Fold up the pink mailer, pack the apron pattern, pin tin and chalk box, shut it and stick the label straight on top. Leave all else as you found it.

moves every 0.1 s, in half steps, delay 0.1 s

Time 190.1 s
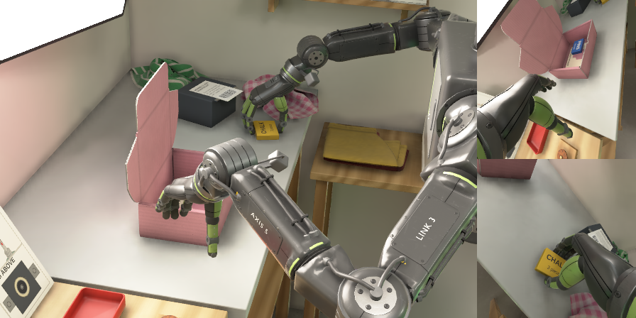C529 R524712668498600500401498488052t515509624i521576626m504576626r488575622l473575609e622649681 L489684519492600503549507413096t515512623i521394624m504394625r487393622l472396602e549659439

Rt501525497i499489498m500495499r500498499
Rt501526497i500488498m500494499r500497499l500498500
Ri500487498
Rr500498500
Rt501525496
hold
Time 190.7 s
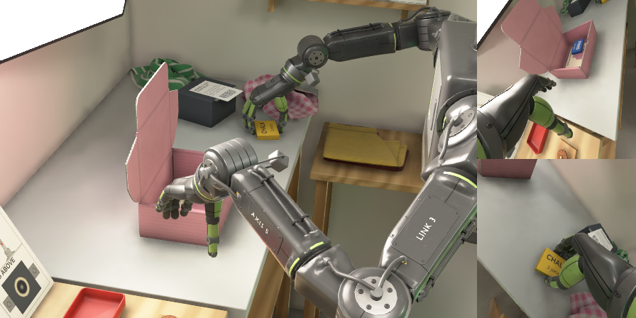C529 R524712668498600500401498488050t515510624i521575626m504575626r488575622l473571609e622649681 L489684519492600503549507413096t515512623i521394624m504394625r487393622l472396602e549659439

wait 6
R500486500
R499466496
R494432483
R487410462500502500500
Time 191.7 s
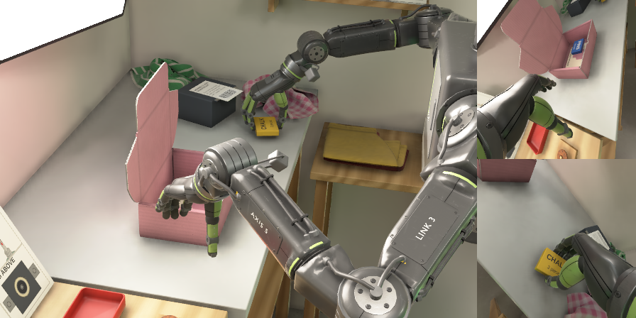C529 R524705666498600500401498488050t515511624i521575626m504575626r488575622l473571609e622646682 L489684519492600503549507413096t515512623i521394624m504394625r487393622l472396602e549659439

R475428431500506500500e466518498
R463460400499510501500
R455478388499510501500
R455482388500510500500
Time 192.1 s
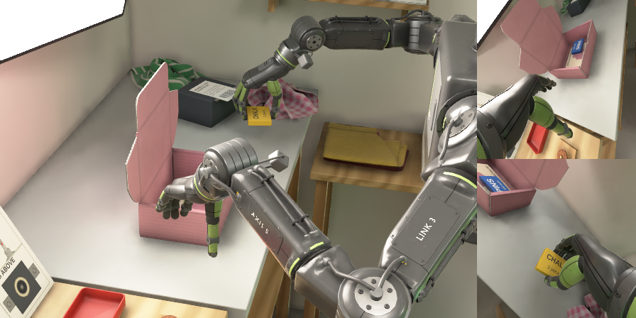C529 R516694648498600499400498494050t515511624i521575626m504575626r488575622l473571609e611656679 L489684519492600503549507413096t515512623i521394624m504394625r487393622l472396602e549660439

R457482389500510500500t500524496m500494498r500496499
R457480389501510501500
R457480386501510501500
R455482385499510501500
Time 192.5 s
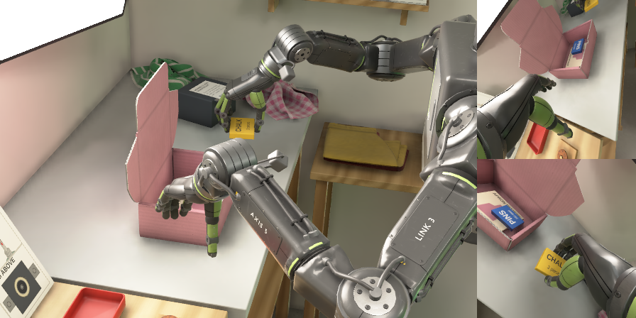C529 R507691627498600500400498501050t515511624i521575626m504575625r487575622l473571609e595665672 L489684519492600503549507413096t515512623i521394624m504394625r487393622l472396602e549660439

R455484388499510501500
R457484389501510501500
R457482389501510501500
R457482389500508500500
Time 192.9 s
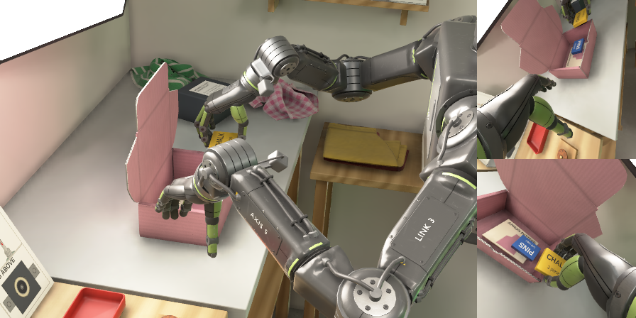C529 R496687599497600501400497509050t515511624i521575626m504575625r487575622l473571609e567671650 L489684519492600503549507413096t515512623i521394624m504394625r487393622l472396602e549660439

R457486389499508501500
R458490390499510501500e435482407
R464494405499510501500t499524496e443466426
R470496424500506503500e456466441
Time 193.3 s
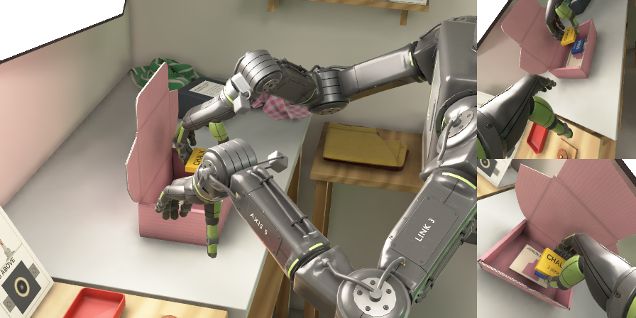C529 R487685575497600500401497516050t515511624i521575626m504575625r487575622l473571609e552667631 L489684518492600503549507413096t515512623i521394624m504394625r487393622l472396602e549659439

R479498444500504503500e472480451
R486496459499504501500
R494498480
hold
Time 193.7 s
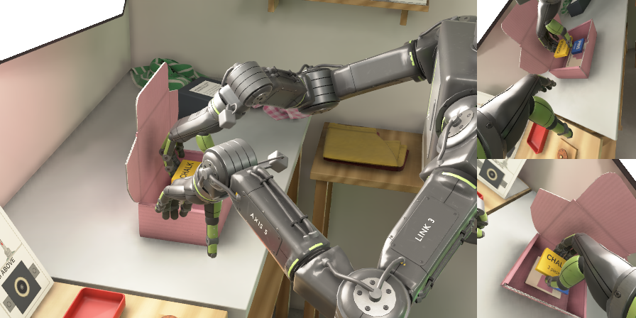C529 R483685566497600501402497519050t514511624i521575626m504575625r487575622l473571609e548664622 L489684518492600503549507413096t515512623i521394624m504394625r487393622l472396602e549659439

hold
hold
R501528501
R501558501
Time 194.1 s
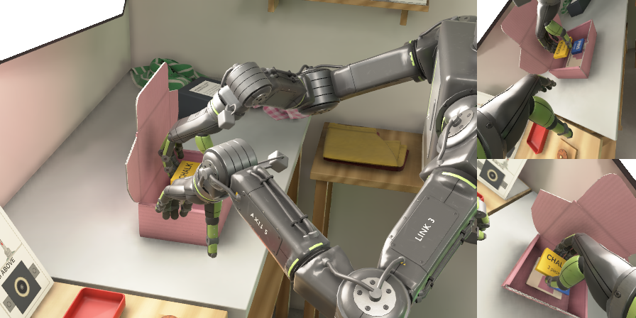C529 R483685566496600500402496519050t514511624i521575626m504575625r487575622l473571609e548664623 L489684519492600503549507413096t515512623i521394624m504394625r487393622l472396602e549659439

R500570503
R500566503
R503558503
R504546501
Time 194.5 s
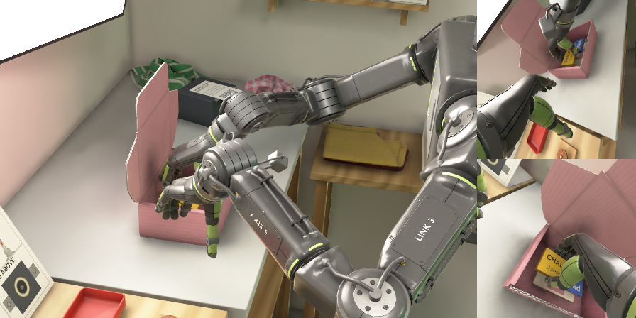C529 R483701566497600500402497519050t514511624i521575626m504575625r487575622l473571609e552671623 L489684519492600503549507413096t515512623i521394624m504394625r487393622l472396602e549659439

R503534500e506510500
R501524501e501504501
R501512501
hold
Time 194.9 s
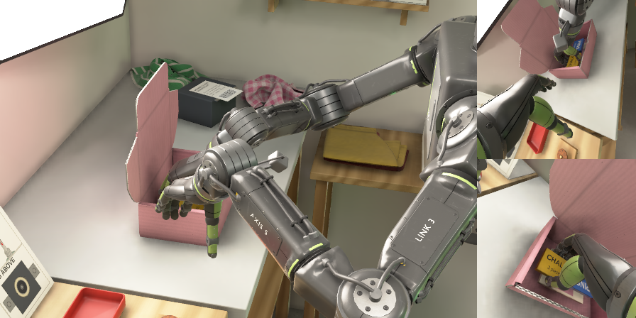C529 R483707566496600500402496519050t514510624i521575626m504575625r487575622l473571609e554674623 L489684518492600503549507413096t515512623i521394624m504394625r487393622l472396602e549659439

hold
R501498501
hold
hold
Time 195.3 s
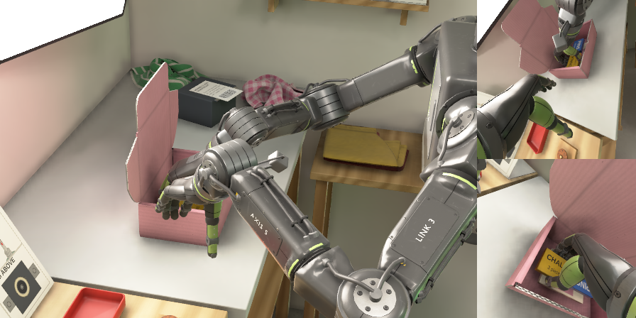C529 R482707566497600500402497519050t514510624i521575626m504575625r487575622l473571609e554674623 L489684519492600503549507413096t515512623i521394624m504394625r487393622l472396602e549660439

hold
Rt501521498i500489498m500495499r501497500 L466478515522474485500t500497501i500503501m500504500r500503500l500502501
Rt500509499i500495499m500498499r500499500 L431460528545446471500t500489501i500512501m500512500r500512500l501509505
Rt500499500i500501500m500501500r500501500l500501500 L416454533553436465500t500489501m500512500r500512500l501508504
R501492501t500497500i500503500m500503500r500503500l500503500 L417454534553436465500t500488500i500512500m500512500r500511500l501506503
